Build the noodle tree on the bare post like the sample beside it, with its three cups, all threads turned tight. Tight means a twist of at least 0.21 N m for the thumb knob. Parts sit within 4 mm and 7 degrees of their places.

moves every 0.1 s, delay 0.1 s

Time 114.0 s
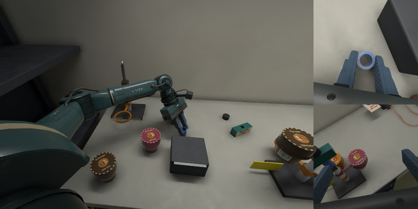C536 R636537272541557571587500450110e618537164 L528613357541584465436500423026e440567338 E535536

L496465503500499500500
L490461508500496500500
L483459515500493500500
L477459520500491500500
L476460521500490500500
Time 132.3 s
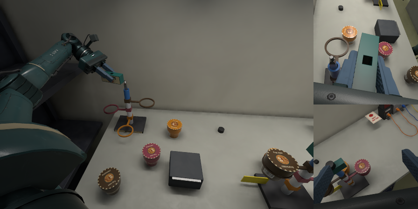C536 R636537272541557571587500450110e619537164 L456569387577557473467500406028e410550328 E535536

hold
hold
L506500508501496500500
L512501516501492500500
L515501520500490500500
L514501521500489500500
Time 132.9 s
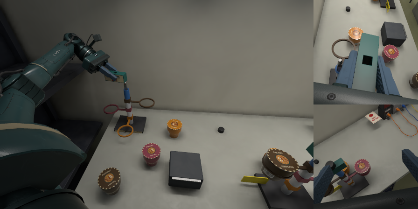C536 R636537272541557571587500450110e619537164 L459569392579558479475500403028e411550329 E535536

L514501521500489500500
L512502518500491500500
L508507511500495500500
L502513504500498500500
L500516500
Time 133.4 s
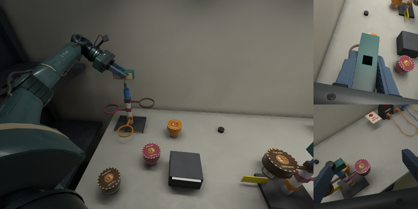C536 R636537272541557571587500450110e618537164 L465572400581558491489500401028e415551331 E535536

L499514500
L500509500
hold
hold
hold
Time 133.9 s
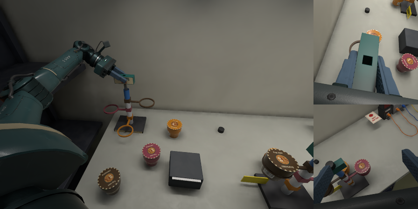C536 R636537272541557571587500450110e619537164 L465577400581558492489500401028e415553330 E535536

L499506500
L499512500
L500514500
L499515501
L499514501
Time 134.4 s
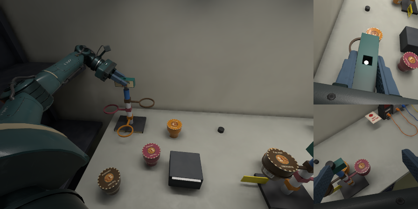C536 R636537272541557571587500450110e618537164 L465582400581558491489500401028e415555330 E535536

L499513501
L499509501
hold
hold
L499501501500500501526
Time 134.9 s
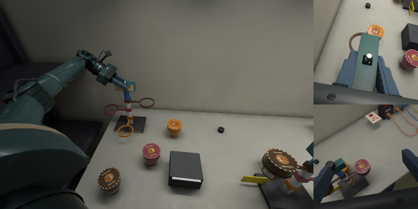C536 R636537272541557571587500450110e618537164 L465586400581558491489500401028e415556330 E535536

hold
L499500501
hold
hold
hold
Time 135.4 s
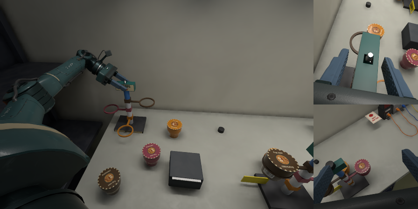C536 R636537272541557571587500450110e619537164 L465586400581558491489500401054e415556330 E535536

L498499500
L488495501
L479488503500499500500
L481477503501498503500
L491468503501497506500
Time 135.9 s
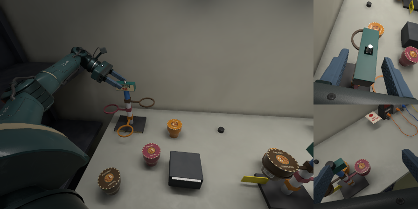C536 R636537272541557571587500450110e619537164 L459582401581559492490500400054e415555330 E535536

L508464502500495509500
L524464501500494512500e501484502
L534471497500492516500e502485502
L539479491500490519500
L540490483499489522500
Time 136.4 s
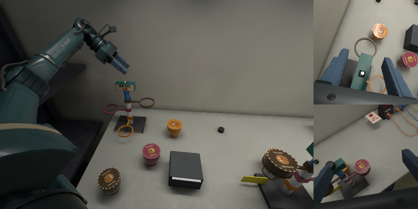C536 R636537272541557571587500450110e619537164 L469564401565576501502500400054e415547331 E535536

L537500476497487524500
L532504467496487525500
L525504459495487524500
L518502454494488522500
L513502452493489520500e514491506
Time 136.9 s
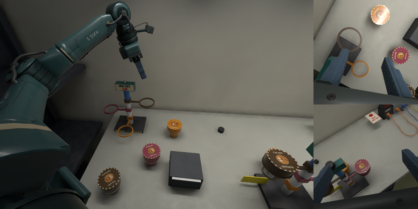C536 R636537272541557571587500450110e618537164 L486564384524597507526501403054e421543335 E535536

L508501458494491517500e511485504
L505501466495493513500e507485502
L502500480496496507500e504492501
hold
hold
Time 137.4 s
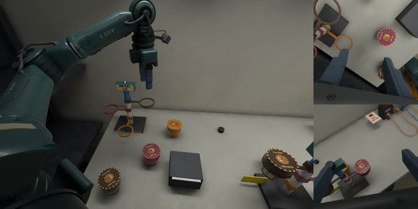C536 R636537272541557571587500450110e618537164 L490564367499600501538501407054e426537337 E535536

hold
B500499499
B501496490
B502489474
B504481458
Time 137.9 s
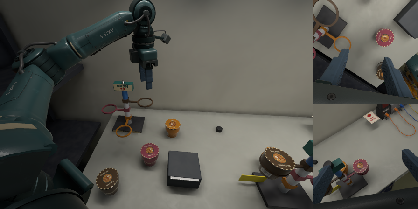C536 R637537272541557571587500450110e619537165 L490564367500600500538500407054e426537336 E535536

B505474445
B505471438
B504471437
B504473441
B504478452
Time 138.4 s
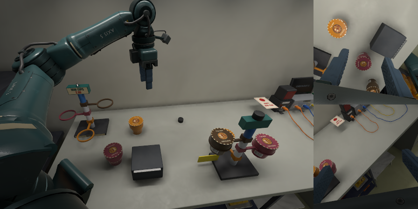C536 R636537272541557571587500450110e618537167 L490564367500600500538501407054e422537336 E535536

B503484466
B501492483
B503498490
B508498481
B514494464
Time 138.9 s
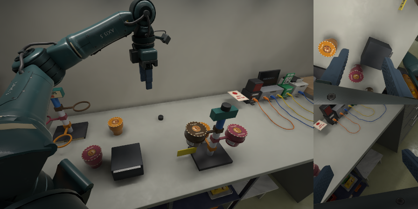C536 R636537272541557571587500450110e619537165 L490564367500600501538501407054e426537337 E535536

L504501500 B519490448
B523488439
B524487436
B523488439
B520490446
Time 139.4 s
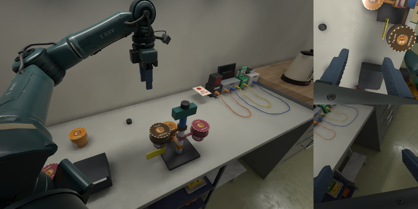C536 R636537272541557571587500450110e619537166 L490564367500600500538500407054e423537334 E535536

B515492460
B508496478
hold
hold
hold
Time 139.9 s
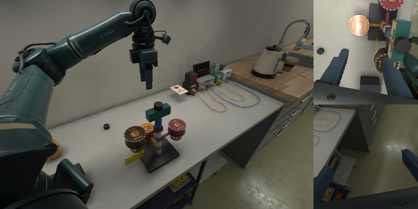C536 R636537272541557571587500450110e618537164 L490564367499600500538501407054e427537337 E535536

hold
hold
hold
hold
L488503508500500500503e491498496
L475508515e481498491
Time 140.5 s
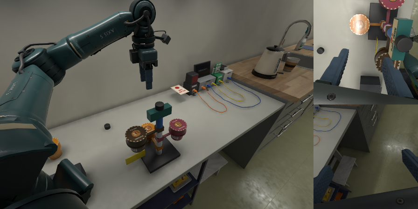C536 R636537272541557571587500450110e619537164 L490564367500600500538501407054e427537337 E535536

L468519520499500499500e477504489
L466529522
L468537521
L471541518
L473543517501499500500
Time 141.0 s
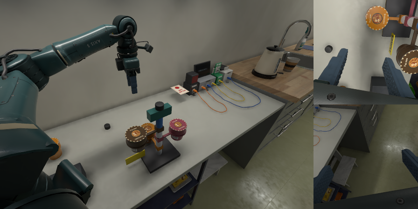C536 R636537272541557571587500450110e619537164 L473577377500600499537499407057e416540332 E535536

L475544516
L475546516
L476545516
L476545516
L476544516
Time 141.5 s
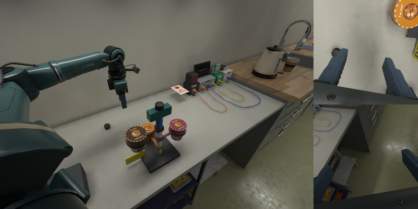C536 R636537272541557571587500450110e619537164 L459601386500600499538499407057e411546328 E535536

L475544516
L475545516
L476545516501499500500
L477544515
L479538513
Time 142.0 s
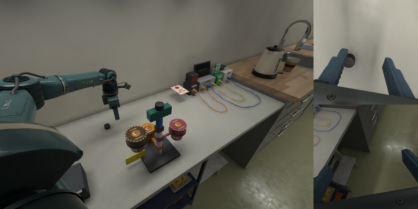C536 R636537272541557571587500450110e619537164 L445626395500600500538500408057e413552329 E535536

L483530511
L491516506
L498505502
hold
hold
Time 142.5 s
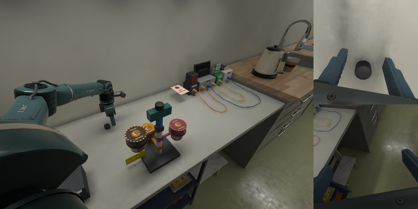C536 R636537272541557571587500450110e619537164 L438640399500600500538500408057e418558332 E535536

L490505494
L480511489
L479515489
L485516492500500499500
L492511496
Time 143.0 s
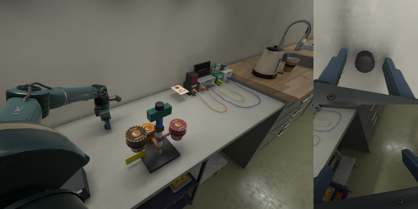C536 R636537272541557571587500450110e619537164 L431645395500600500538500408057e414558329 E535536

hold
hold
hold
L500500500500500500460
L500500500500500500460
L500500500500500500460
